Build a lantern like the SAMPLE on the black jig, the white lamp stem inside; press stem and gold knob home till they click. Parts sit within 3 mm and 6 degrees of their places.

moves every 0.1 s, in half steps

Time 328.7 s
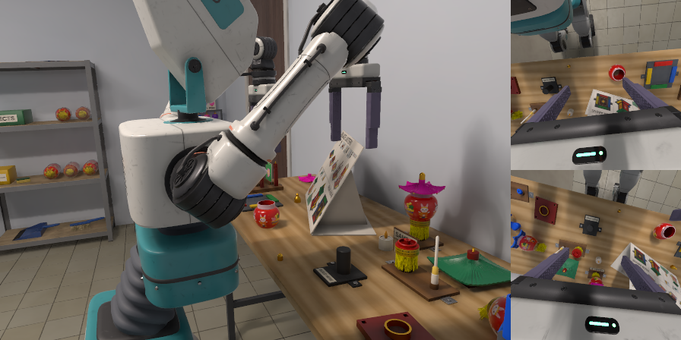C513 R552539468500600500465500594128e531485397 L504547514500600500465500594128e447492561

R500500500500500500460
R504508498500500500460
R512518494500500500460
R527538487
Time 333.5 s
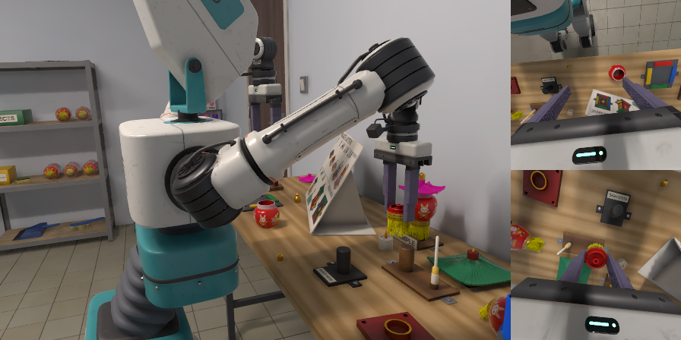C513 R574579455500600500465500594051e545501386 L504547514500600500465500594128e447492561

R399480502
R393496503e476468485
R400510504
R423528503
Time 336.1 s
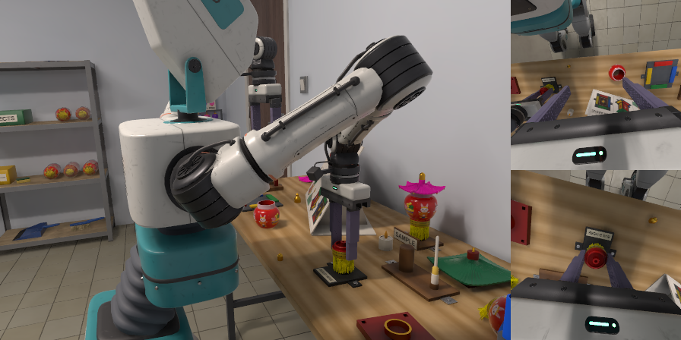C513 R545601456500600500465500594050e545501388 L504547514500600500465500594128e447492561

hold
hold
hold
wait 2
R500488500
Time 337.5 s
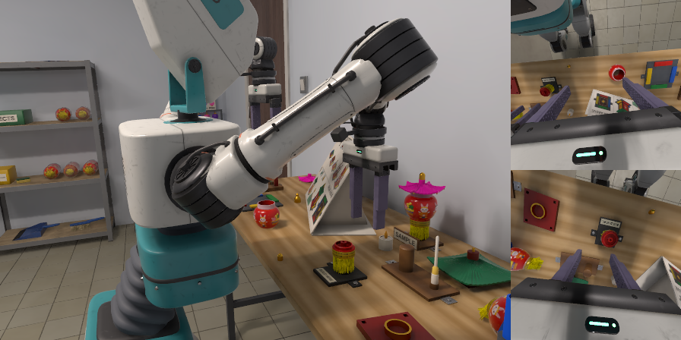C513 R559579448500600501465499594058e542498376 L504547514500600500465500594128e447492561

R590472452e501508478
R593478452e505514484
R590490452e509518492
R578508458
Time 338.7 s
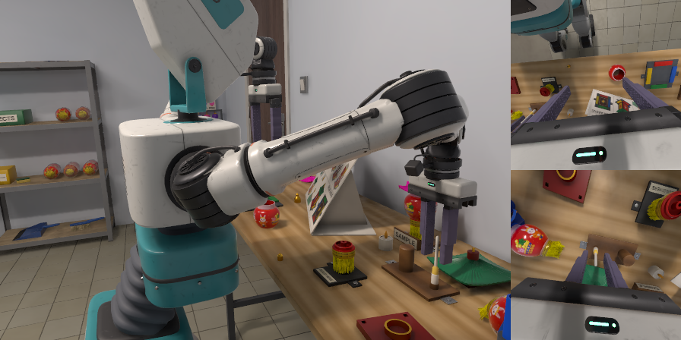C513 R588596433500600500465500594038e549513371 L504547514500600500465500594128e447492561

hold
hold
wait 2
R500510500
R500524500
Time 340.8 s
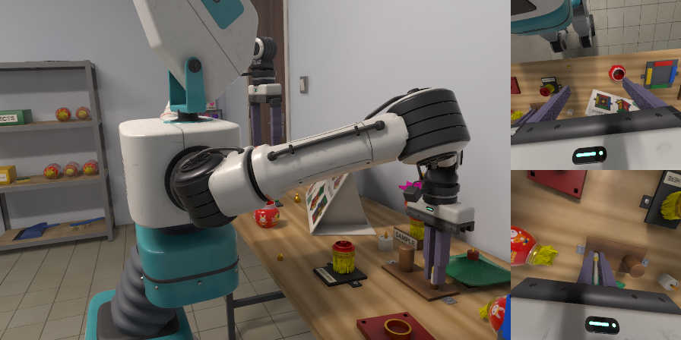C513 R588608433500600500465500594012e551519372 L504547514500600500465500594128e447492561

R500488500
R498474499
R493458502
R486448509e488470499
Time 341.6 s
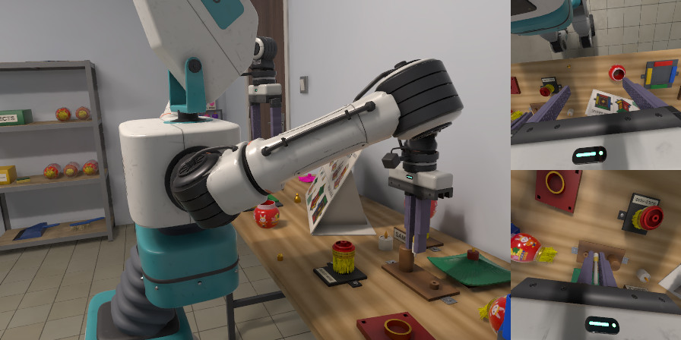C513 R579592438500600500465500594012e547510371 L504547514500600500465500594128e447492561

R426456540
R422460542e486462519
R418464544
R418468544
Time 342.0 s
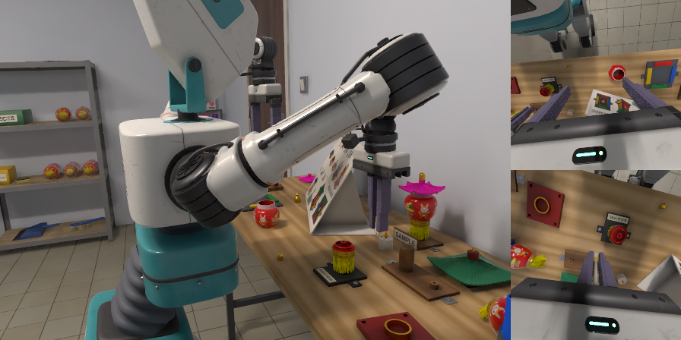C513 R560582448501600500465500594012e544502375 L504547514500600500465500594128e447492561

R422480542
R430494538
R447516528
R467530518e501498523
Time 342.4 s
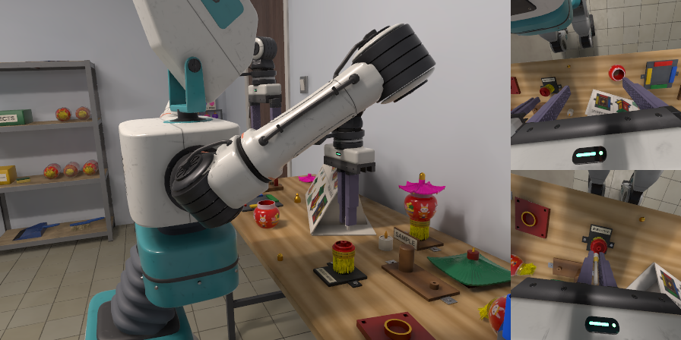C513 R546583455501600500465500594012e543498381 L504547514500600500465500594128e447492561

R483530510
R493522502
R500512500
hold
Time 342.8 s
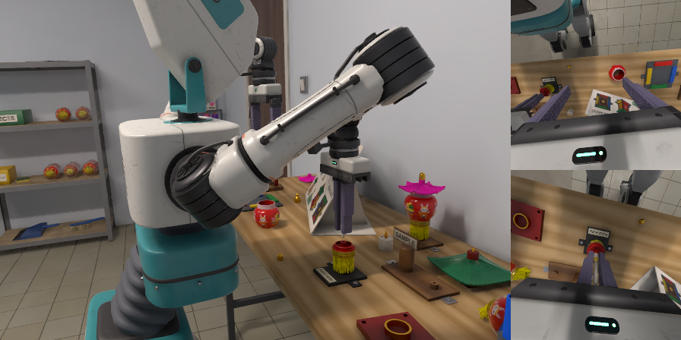C513 R545587456500600500465500594012e543499383 L504547514500600500465500594128e447492561

hold
R500500500
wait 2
R500506500
R500512500
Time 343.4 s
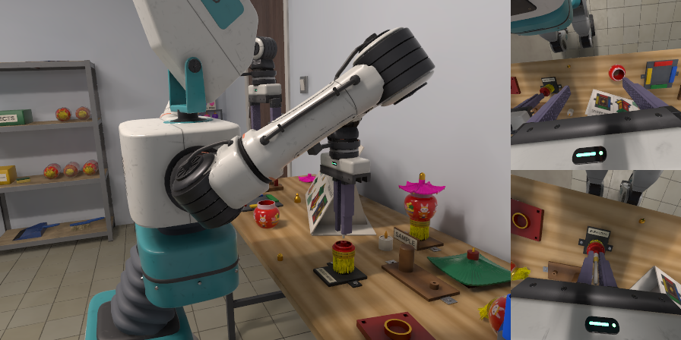C513 R545588456500600500465500594012e544499383 L504547514500600500465500594128e447492561

R501518498
R501518498
R500518500
R500514500
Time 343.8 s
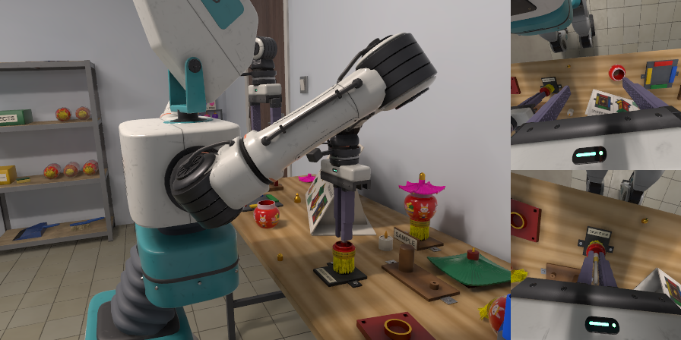C513 R545592455500600500465500594012e545501384 L504547514500600500465500594128e447492561

R500508500
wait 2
R500506500
R500510500
R500516500
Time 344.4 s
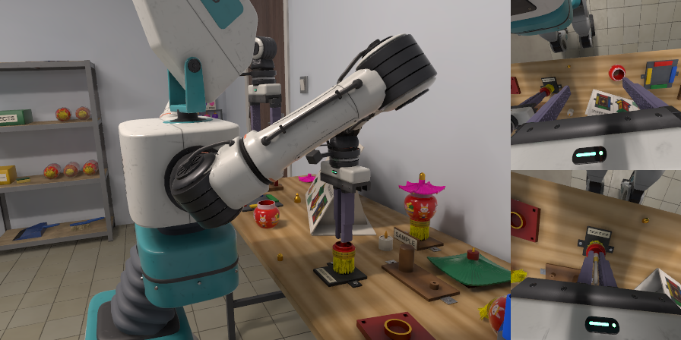C513 R545592456500600500465500594012e545501384 L503547514500600500465500594128e447492561

R500520500
R500522500
R500524500
hold
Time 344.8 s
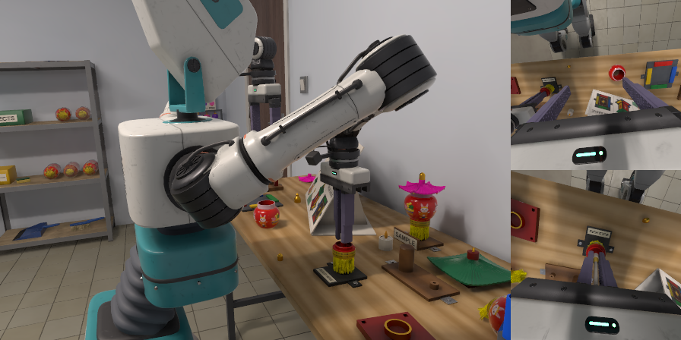C513 R545593456501600500465500594013e545501384 L503547514500600500465500594128e447492561

hold
R498514499
R498508499
R498502499
R498498499
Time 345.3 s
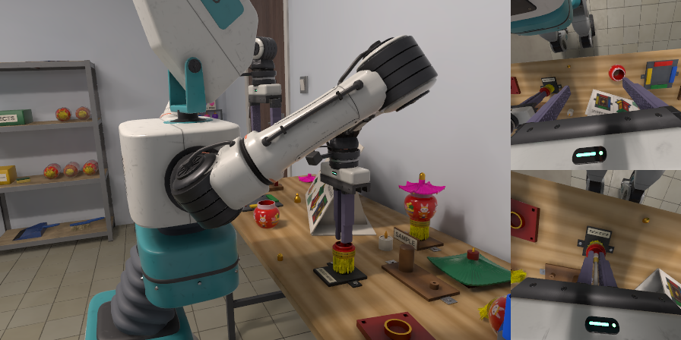C513 R545593456500600500465500594013e545502384 L504547514500600500465500594128e447492561

hold
hold
hold
R500500500500500500525
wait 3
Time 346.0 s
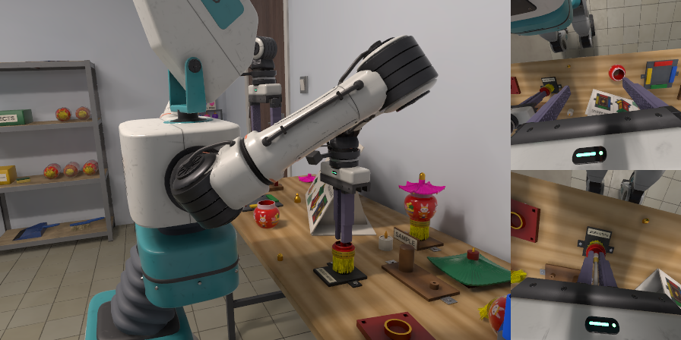C513 R545593455500600500465500594013e545502384 L504547514500600500465500594128e447492561

hold
hold
hold
hold
R500486500 L500510507500502500482
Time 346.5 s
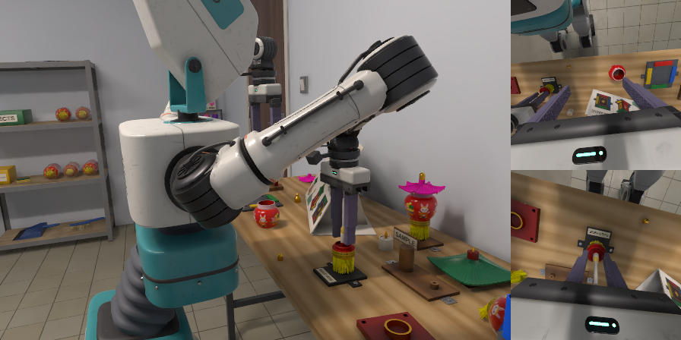C513 R545592455500600500465500594038e545502384 L504547514500600500465500594128e447492561

R500468500e490484497 L499522514500506500500
R502442501e483474493 L499540529500510500500
R500422500e478470489 L499556542500514500500
R500410500 L499570552500518500500
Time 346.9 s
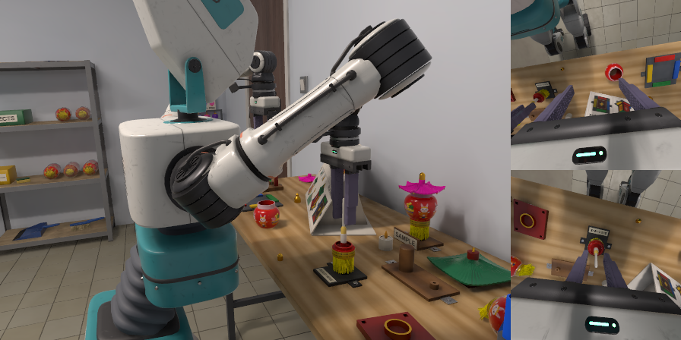C513 R545578455500600500465500594038e542497382 L503557521500600500474500596110e445498566

R502412494 L500578557500520500500
R514424471 L500582557500520500500
R526440447 L498582556501520498500e473552527
R536456425e484502434 L499582552501518498500
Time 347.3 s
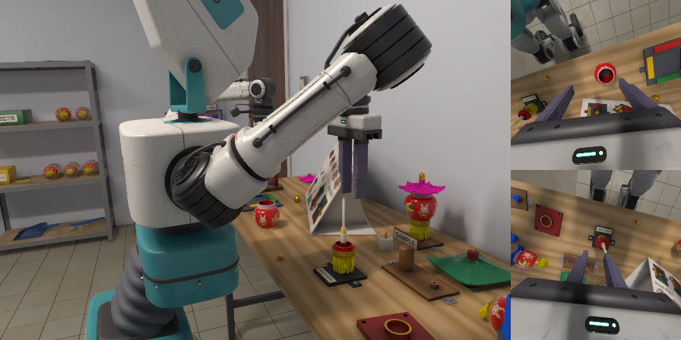C513 R549563447500600501465499594038e538494375 L503575533500600500489500599110e440511573

R543468412e483510425 L498580546501516498500
R546480404e484520424 L499572534502512501500
R548488401e485526427 L501560523502508501500
R548492401e484530431 L499540512
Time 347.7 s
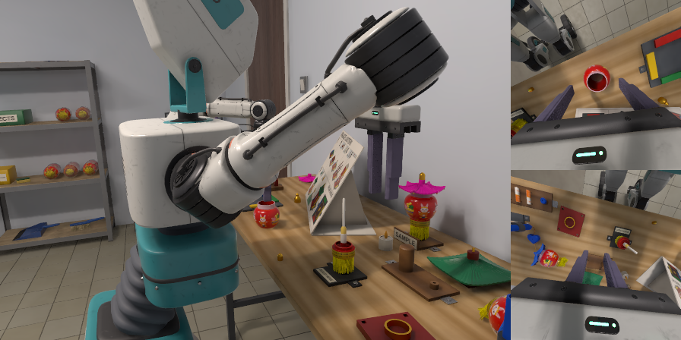C513 R559558427500600501465499594038e535498357 L503590540499600500497500600110e437519576

R547494403e484530438 L499524504
R547494403e482530444 L500512503501500498500
R547494406e483530453 L500504500
R542496416e486526462
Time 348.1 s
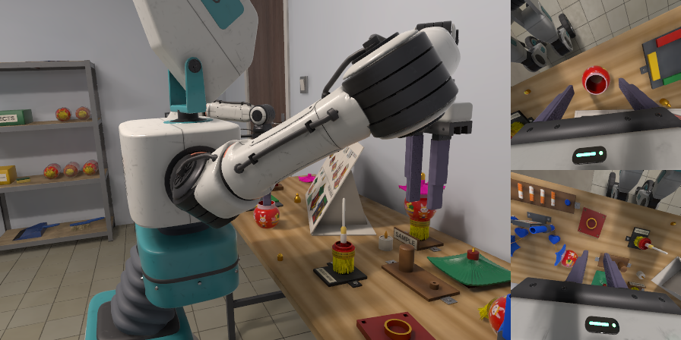C513 R569557406500600501465499594038e531505344 L503592540500600500497500600110e437521577

R533496432e487518473
R522498454
R515498473
R507498488
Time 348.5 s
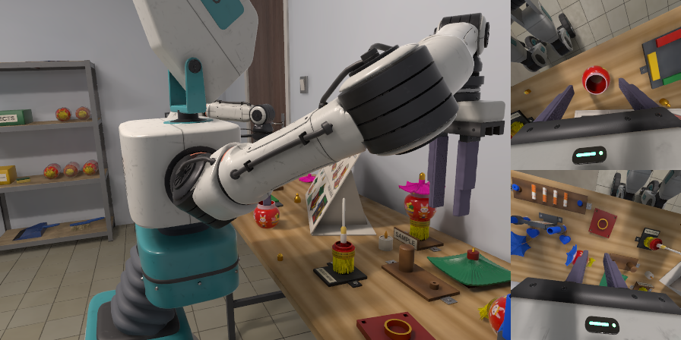C513 R574556397500600500465500594038e529508340 L503592540500600500497500600110e437521577

R502500497
hold
hold
hold
L500510500
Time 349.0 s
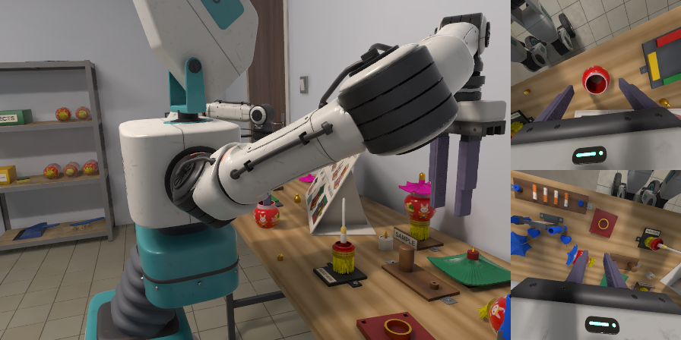C513 R574556397500600500465500594038e529508340 L503592540500600500497500600110e437520577

L500520500
L500536500
L500546500e505526506
L500550500
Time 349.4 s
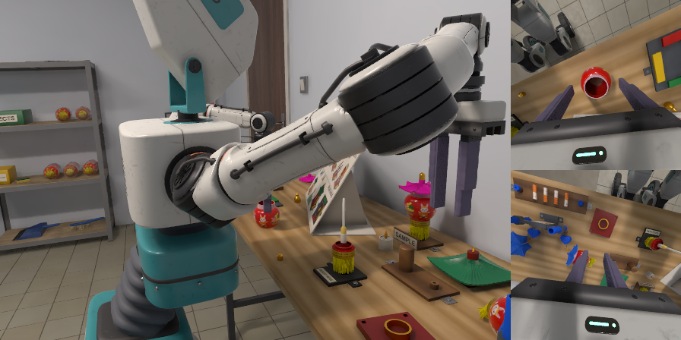C513 R574556397500600500465500594038e529508340 L503599540500600500497500600110e438524577

L499546502
L502534501
L502522501
L500510500
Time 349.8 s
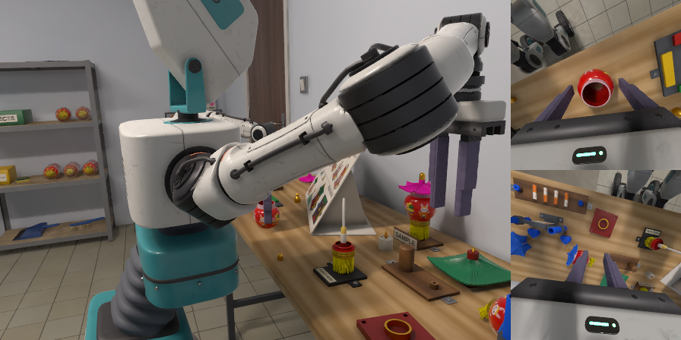C513 R574556397500600500465500594038e529508340 L503607541500600500497500600110e439526578

hold
hold
L500500500500500500469
hold
hold
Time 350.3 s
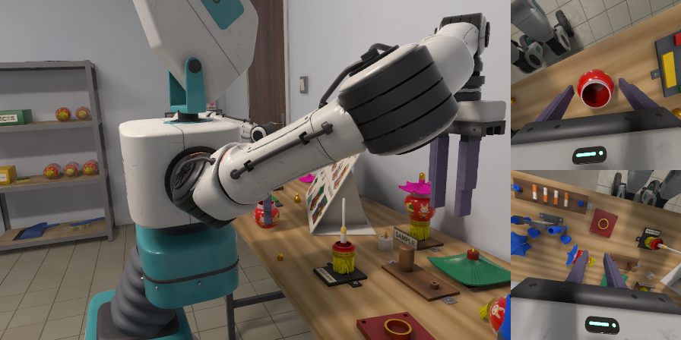C513 R574556397500600500465500594038e529508340 L503607541500600500497500600110e439527578

hold
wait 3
L500500500500500500494
hold
hold
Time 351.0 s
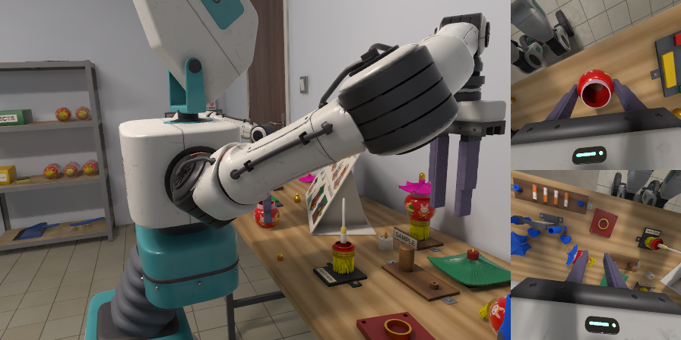C513 R574556397500600500465500594038e529508340 L503607541500600500497500600083e439527578

L500486500
L502470497500498500500
L511452478500492500500
L519440457500484500500
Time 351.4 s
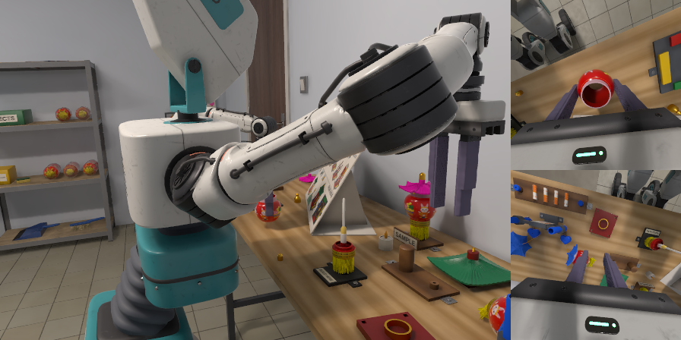C513 R574556397500600500465500594038e529508340 L504599538500600500493500600083e440524577

L528434439500478500500
L533434428499474502500e566438472
L537436423499472502500e567432463
L538440421498470499500
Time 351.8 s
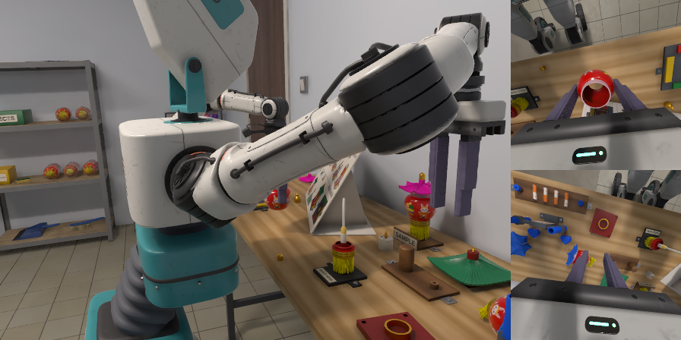C513 R574557397500600500465500594038e529508340 L512585522500600501473499596083e454511571

L538442419498470499500
L539442417498470499500
L541444418498470499500
L541446418498470499500e550450435
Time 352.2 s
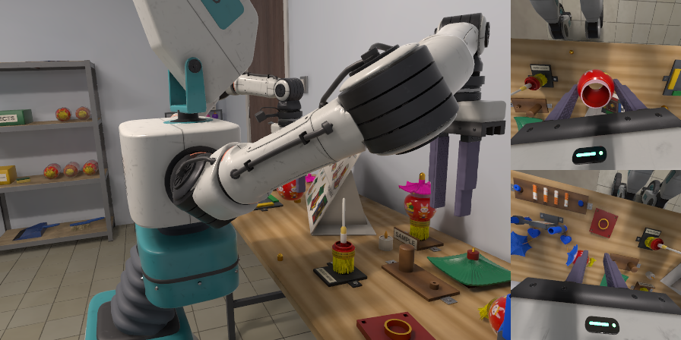C513 R574557397500600500465500594038e529508340 L521572504500600501451499587083e468500560

L539446417498470499500e547450430
L539446417498470499500e543458428
L540448415498470499500e541464424
L540450415498468499500e539470420
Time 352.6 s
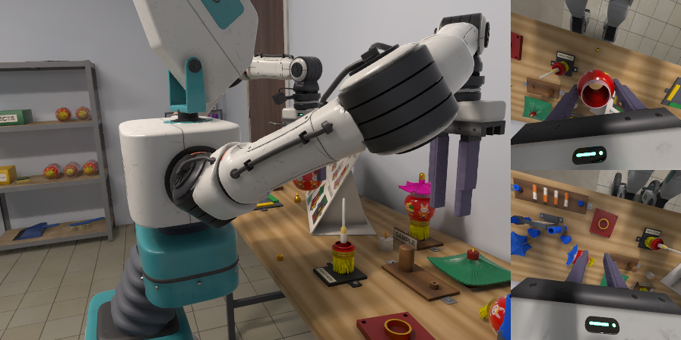C513 R574556397500600500465500594038e529508340 L530561486500600501432499574083e478490543

L541452414498468499500e536474415
L541456414498468499500e534480411
L543464412498468499500e533486408
L543474412498468499500e533494408
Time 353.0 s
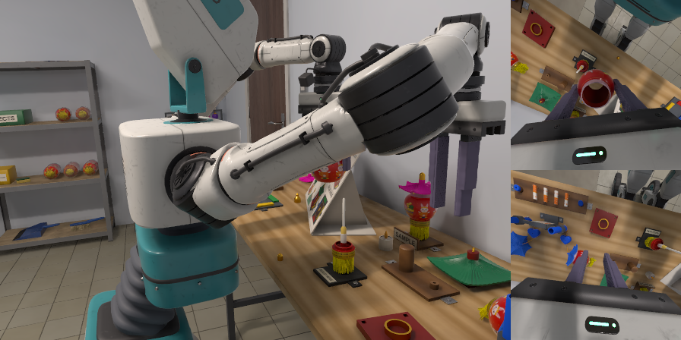C513 R574556397500600500465500594038e529508340 L538552469499600500418499557083e487486523

L536496425500472497500e528504421
L528518441500478497500e523510442
L518546466498488499500e520514473
L508572486498496499500e520518497
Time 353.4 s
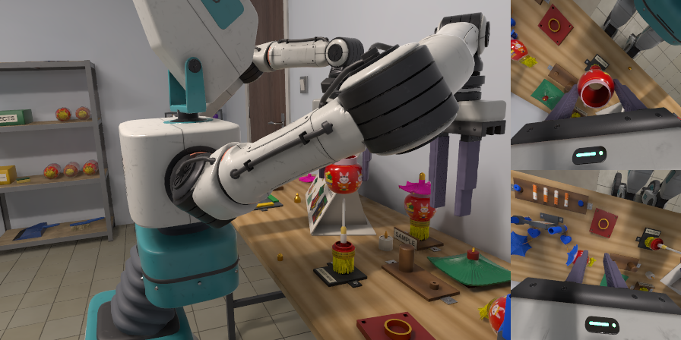C513 R574556397500600500465500594038e529508340 L545558456500600500409500542083e492488510

L502592497500498500500e520524510
L502598501e521526508
L500590500e518524506
L500572500e516522505
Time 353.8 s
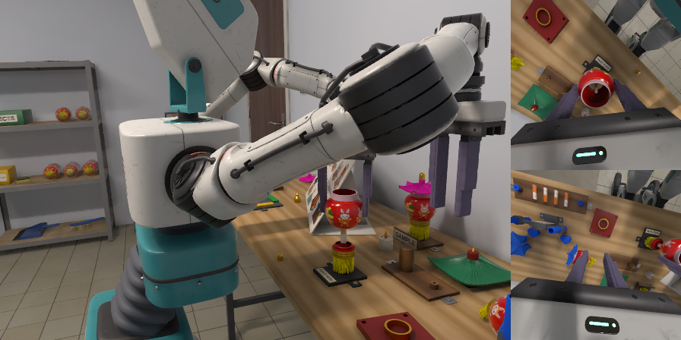C513 R574557397500600500465500594038e529508340 L545578455500600501409499542083e497493511

L500548500e510516503
L500528500e506510502
L499514502e502504501
hold
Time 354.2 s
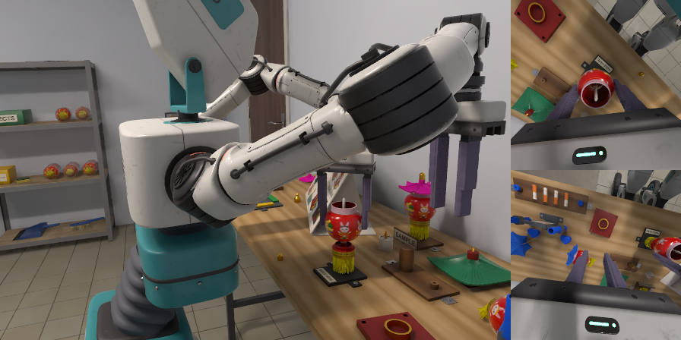C513 R574557397500600500465500594038e529508340 L545584456500600500409500542083e499496511

hold
hold
L501506498
L503514500
L502518501
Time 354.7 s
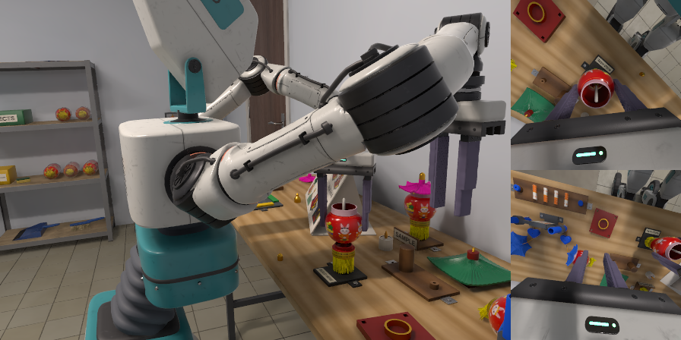C513 R574556397500600500465500594038e529508340 L545585455500600500409500542083e499497511

L499520502
L500518500
L500516500
L500510500
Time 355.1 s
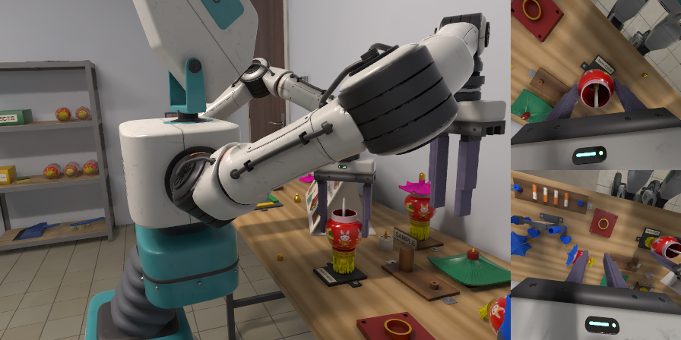C513 R574556397500600500465500594038e529508340 L545589456500600500409500542083e500498511

hold
hold
L500500500500500500527
hold
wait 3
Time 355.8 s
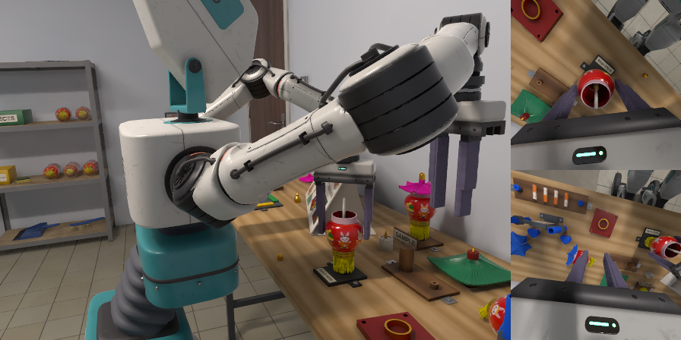C513 R574556397500600500465500594038e529508340 L545590456500600500409500542102e500498511

hold
hold
hold
R500490500 L500486500
R500476500 L500468500
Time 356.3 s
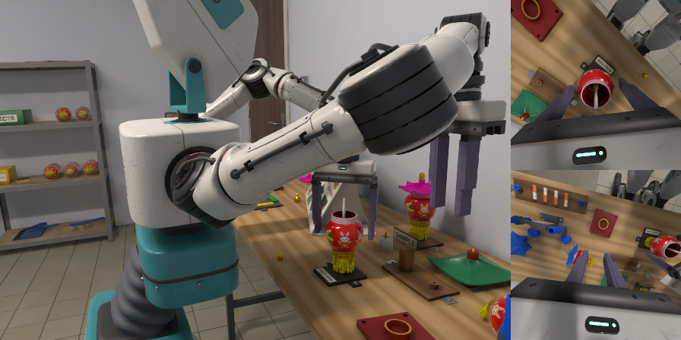C513 R574556397500600500465500594038e529508340 L545588456500600500409500542110e500498511

R500454500 L500442500e484476501
R500438500 L499420502e477468501
R500436500 L491412508e471466509
R499444502 L479416519e467468521
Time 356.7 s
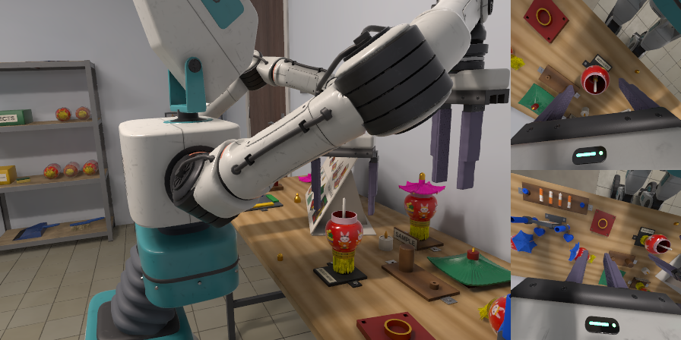C513 R574544397500600500465500594038e529503343 L544573456500600500409500542110e496492512

R500460500 L460428537e456464542
R500476500 L445442554e449464559
R500488500 L443458557e448470561
L450470548
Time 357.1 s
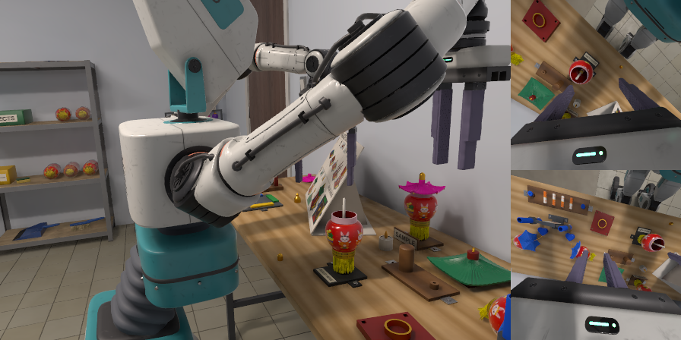C513 R574538397500600500465500594038e528500345 L534559466501600500409501542110e485484523

L466480532
R500502500 L480490520
L490496510
hold
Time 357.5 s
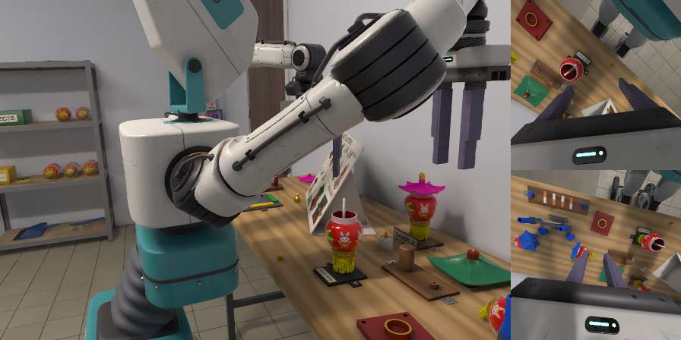C513 R574538397500600500465500594038e528500345 L528556471500600500409500542110e480483529

hold
hold
B500500502
B500500507
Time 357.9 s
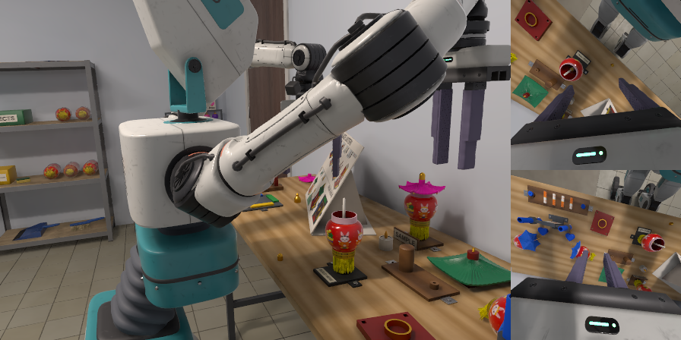C513 R574538397500600500465500594038e529500346 L528556471500600500409500542110e480483529

B500500513
B500500521
L499500502 B500500529
B500500536
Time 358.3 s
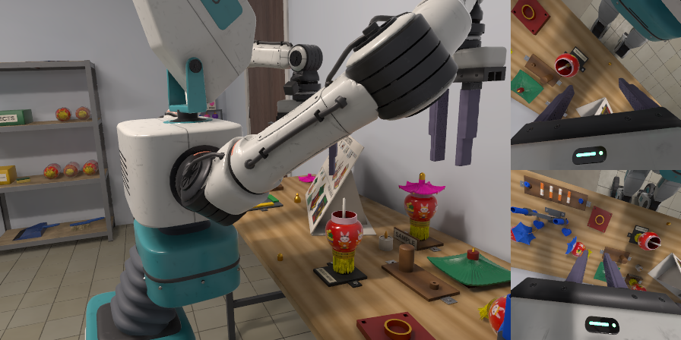C513 R576538403500600500460500592038e534500351 L527556475500600501407500537110e475483531

R500500503 B500500542
B500500548
B500500553
B500500559
